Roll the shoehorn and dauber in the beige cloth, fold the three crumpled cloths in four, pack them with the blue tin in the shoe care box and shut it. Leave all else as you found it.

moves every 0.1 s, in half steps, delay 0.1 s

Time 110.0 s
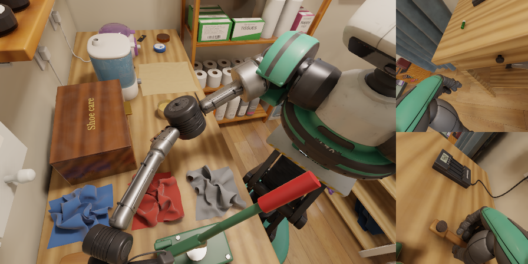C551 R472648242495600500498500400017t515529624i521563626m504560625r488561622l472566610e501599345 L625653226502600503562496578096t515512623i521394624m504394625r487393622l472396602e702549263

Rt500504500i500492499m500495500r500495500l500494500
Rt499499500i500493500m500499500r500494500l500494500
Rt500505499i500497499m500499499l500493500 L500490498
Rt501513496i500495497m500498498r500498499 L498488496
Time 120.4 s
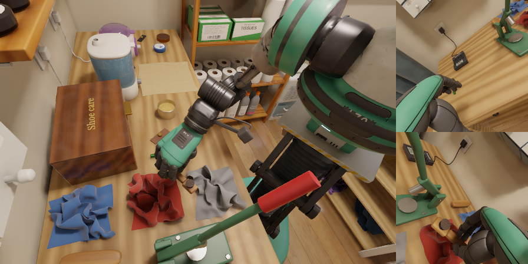C551 R497614311490599497434491425011t515532624i520558625m504557625r487553621l472555610e541616397 L590615229492600497593508535096t515512623i521394624m504394625r487393622l472396602e699553251

hold
Le500514504
hold
Le501518506
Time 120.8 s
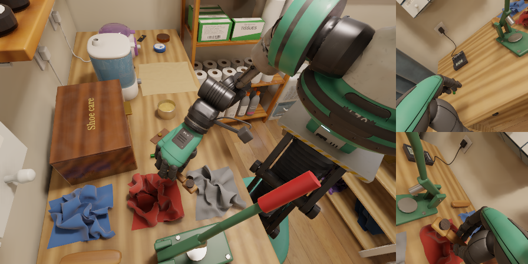C551 R497615311490599497434491425011t515532624i520558625m504557625r487553621l472555610e541617396 L590615229492600497593509535096t515512623i521394624m504394625r487393622l472396602e699556251

Le503526508
L498498500
hold
hold
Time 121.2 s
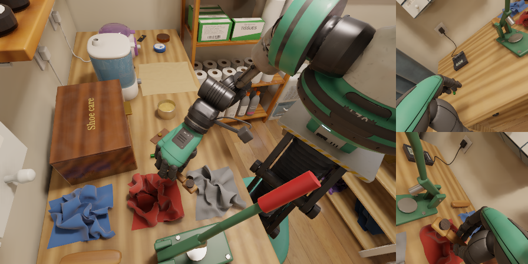C551 R497614311490599497434491425011t515532624i520558625m504557625r487553621l472555610e541616397 L590614229492600497593509535096t515512623i521394624m504394625r487393622l472396602e699559252

R500500500500500498500
hold
hold
hold
B498498498
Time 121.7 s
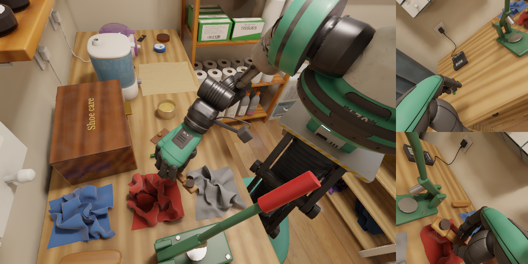C551 R497614311491600497434491425011t515532624i520558625m504557625r487553621l472555610e541616397 L590614229492600497593508535096t515512623i521394624m504394625r487393622l472396602e699559252

B494493495
B489486490
B484479486
B479473481
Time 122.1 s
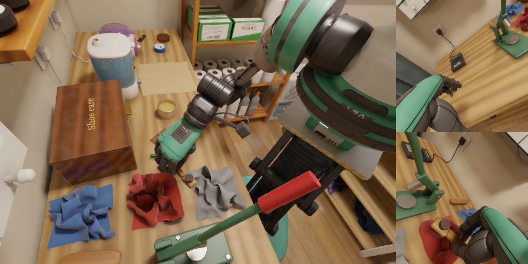C551 R496614319490600497433492427011t515532624i520558625m504557625r487553621l472555610e542616404 L586615234492600498594508533096t515512623i521394624m504394625r487393622l472396602e696559256

B475468478
B472464475
B470461472
B468459470
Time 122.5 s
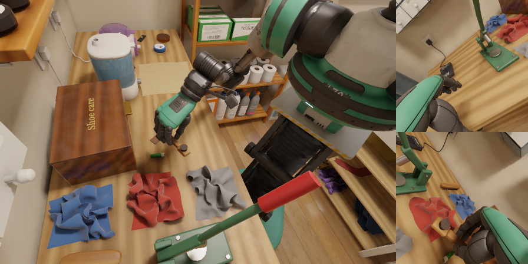C551 R492614345490600498428491431011t515532624i520558625m504557625r487553621l472555610e543616426 L576615254492600498596508526096t515512623i521394624m504394625r487393622l472396602e688559268

B466458470
Rt502516496r500501500 B466458470
B467459471
B469461472
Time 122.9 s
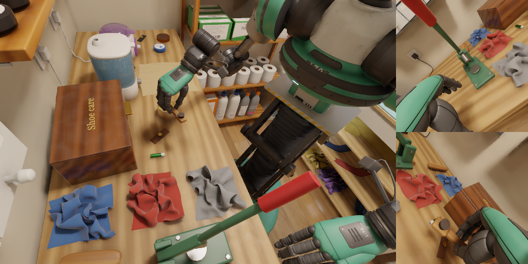C551 R490614377490599498422491438011t515532624i520558625m504557625r487553621l472555610e548616453 L566614280492600498598508518096t515512623i521394624m504394625r487393622l472396602e679559283

B471464475
B475469477
B479474481
B484479485
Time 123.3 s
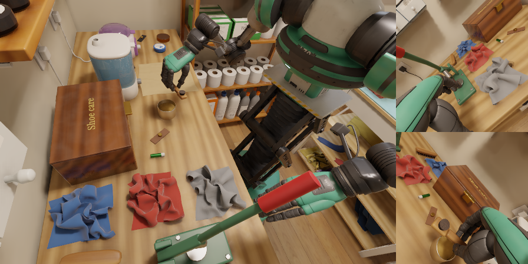C551 R491614401490599499418491443011t516532625i520558625m504557625r487554621l472555610e554616473 L560614299492600499599508512096t515512623i521394624m504394625r487393622l472396602e673559295

B489484489
B494491494
B499495494
B505492483
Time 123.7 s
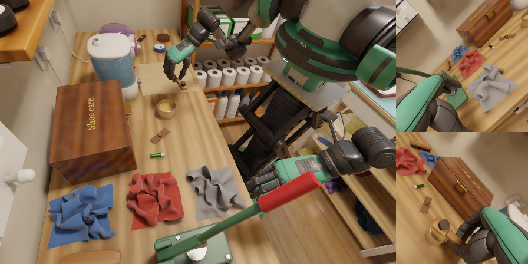C551 R491614410490599499417491445011t516532625i520558625m504557625r487554621l472555610e555616480 L558614306492600499599509510096t515512623i521394624m504394625r487393622l472396602e670559299

B512483465
B517474448
B521468437
Rt501516495r500502501 B522465431
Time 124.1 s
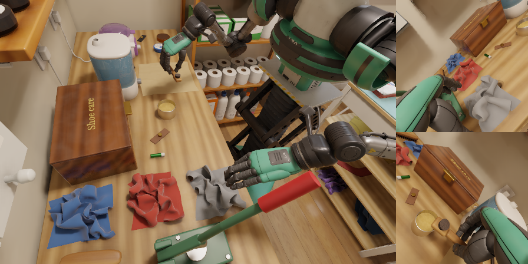C551 R482614428490599501411491456011t516532625i520558625m504557625r487554621l472555610e555616491 L536615317491600501600509497096t515512623i521394624m504394625r487393622l472396602e646559297

L498498504500500500500 B521466432
Le502512504 B518470441
B514478455
B508487473
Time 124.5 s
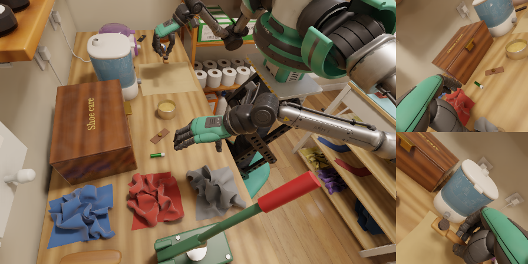C551 R473615457490600502405491471011t516532625i520558625m504557625r487555622l472555610e556616506 L508614338492600502598508481096t515512623i521394624m504394625r487393622l472396602e614560299

hold
hold
hold
hold
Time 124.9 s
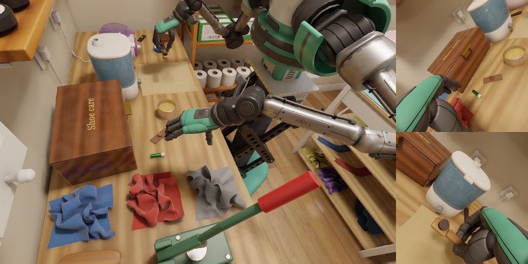C551 R474614459490599502404491473011t516532625i520558625m504557625r487555622l472555610e557616507 L506614340491600502597509479096t515512623i521394624m504394625r487393622l472396602e611560300

hold
hold
hold
Ri500491497m500494497r500499500
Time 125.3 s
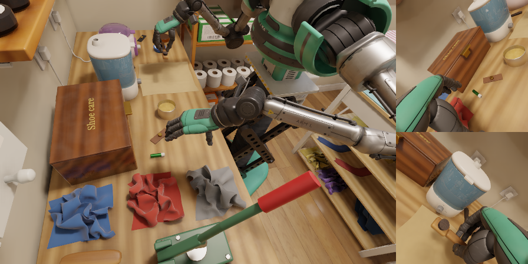C551 R473615460490600502404491473011t516532625i520558625m504557625r487555622l472555610e557616507 L506614340492600502597509479096t515512623i521394624m504394625r487393622l472396602e611560300

hold
hold
R508532499498498496500
R516566500495496492500
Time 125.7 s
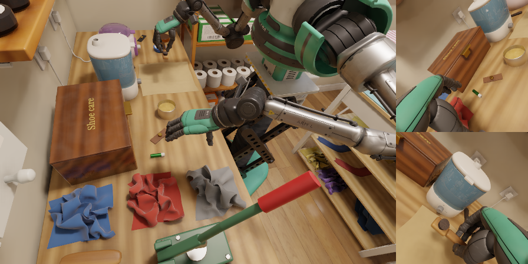C551 R474616459491600502404492473011t516532625i521558626m504557625r487555622l472555610e558616507 L506614340492600502597509479096t515512623i521394624m504394625r487393622l472396602e611560300

R522586500495494488500
R522584500495494490500
R522584498495494490500
R520580498495496490500
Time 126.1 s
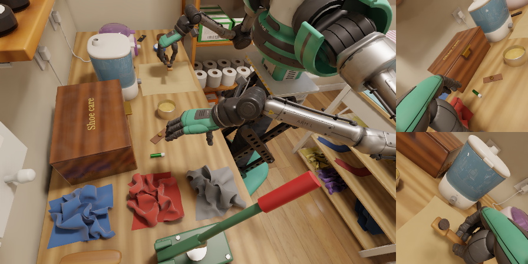C551 R479633459498600498405498469011t516532625i521558626m504557625r487555622l472555610e569616509 L506614340491600502597509479096t515512623i521394624m504394625r487393622l472396602e611560300

R512560499
R506540499498498498500
R502526500
R502524500
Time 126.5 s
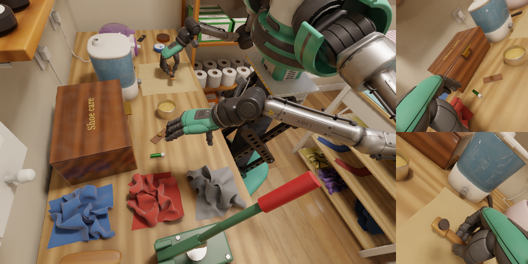C551 R480643459501600496405500468011t516532625i521558626m504557625r487555622l472555610e574616509 L506614340491600502597509479096t515512623i521394624m504394625r487393622l472396602e611560300

R500524500
R500524500
R500516500
hold
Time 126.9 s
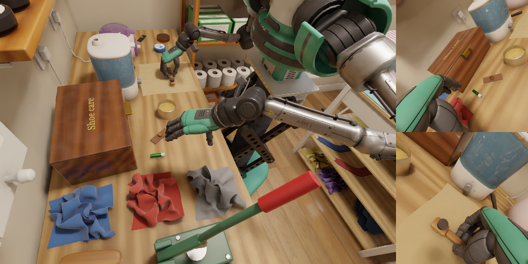C551 R480648459501600497405500468011t516532625i521558626m504557624r487555622l472555610e575616509 L506614340491600502597509479096t515512623i521394624m504394625r487393622l472396602e611560300

Rt499517494m500495498r500498499
hold
hold
Rt500508497i500495498m500498499r500499500
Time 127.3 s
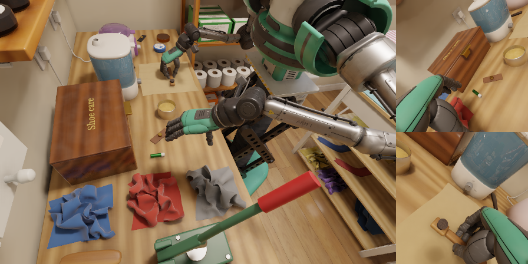C551 R480648459501600497405500468011t516532624i521558626m504557624r487555622l472555610e575616509 L506614340491600502597509479096t515512623i521394624m504394625r487393622l472396602e611560300

Rt501500500i500499500m501500500r500500501
Rt500499500i500501500m500501500r500501500l500501500
Rt500499500i500502500m500502500r500502500l500502500
Rt500499500i500502500m500502500r500503499l500503500
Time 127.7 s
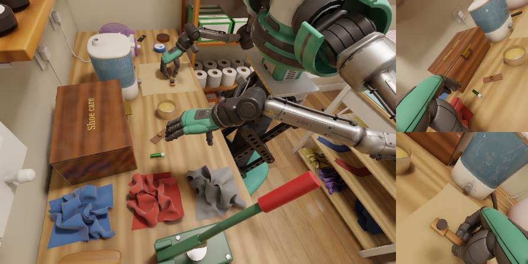C551 R480648459501600497405500468015t516529625i521560626m504558624r487556622l472555610e575616509 L506614340491600502597509479096t515512623i521394624m504394625r487393622l472396602e611560300

Rt500498500i500503500m500503500r500504500l500504500
Rt499493500i500509500m500509501r501509499l500508500
Rt499493500i500510500m500511501r500514500l500512500
Rr500510500l500513500
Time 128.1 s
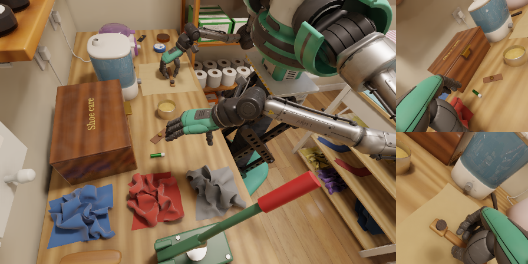C551 R480648459501600496405500468028t516524625i521568626m504566625r488565621l472564610e575616509 L506614340491600502597509479096t515512623i521394624m504394625r487393622l472396602e611560300

Rm500505500r500507500l501509500
Rr500502500l501505499
hold
hold
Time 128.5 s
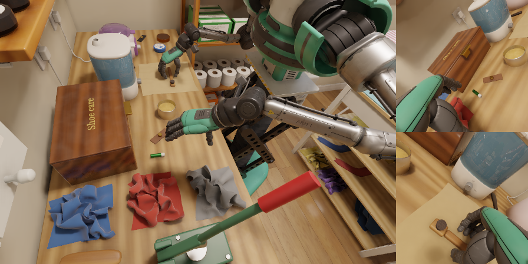C551 R480648459501600496405500468034t515522624i521571626m504571625r487572622l473573609e575616509 L506614340491600502597509479096t515512623i521394624m504394625r487393622l472396602e611560300

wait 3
R500494500
R500484500
R500476500
R500472500
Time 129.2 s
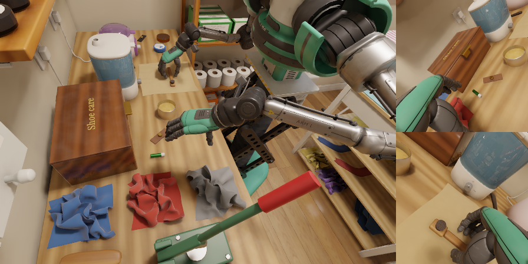C551 R480646459501600496405500468035t515522624i521571626m504571625r487572622l473573609e574616509 L506614340491600502597509479096t515512623i521394624m504394625r487393622l472396602e611560300

R498466502504494502500
R491452507510484503500
R487442509515474505500
R485436509515470507500
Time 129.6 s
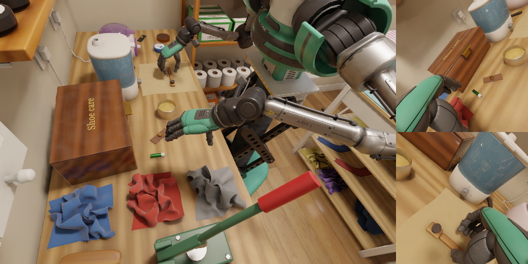C551 R479638459499600501408500461035t515522624i521571626m504571625r487572622l473573609e569615512 L506614340491600502597509479096t515512623i521394624m504394625r487393622l472396602e611560300

R489450507513476507500
R494474505506488503500
R500494502502496500500
hold
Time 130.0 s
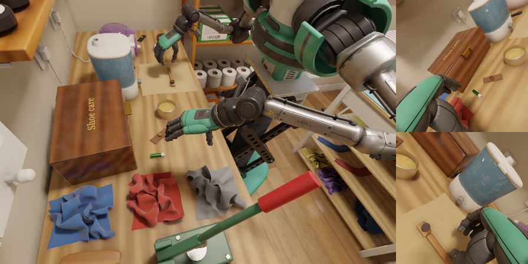C551 R477630461495600508414500449035t515522624i521571626m504571625r487572622l473573609e564613515 L506614340492600502597509479096t515512623i521394624m504394625r487393622l472396602e611560300

hold
hold
R498500502500498500500
R493502507504496500500e495504492
R483504516508490499500e491506487
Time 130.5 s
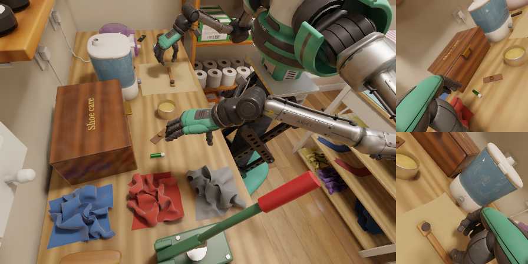C551 R477630462495600508415501448035t515522624i521571626m504571625r487572622l473573609e563613515 L506614340491600502597509479096t515512623i521394624m504394625r487393622l472396602e611560300

R476508524512484499500e484508483
R469510533516478496500e478506484
R465512537518472496500e472508481
R460512540516464496500e467508475
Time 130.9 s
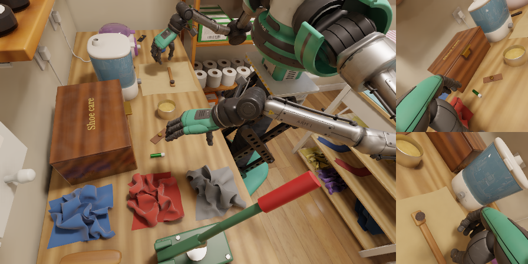C551 R471632468495598518423508436035t515522624i521571626m504571625r487572622l473573609e559614512 L506614340491600502597509479096t515512623i521394624m504394625r487393622l472396602e611560300

R460512542516458496500e465508471
R458510542514454499500e461506470
R457508536510448499500e459504468
R457508530506444501500e455502466
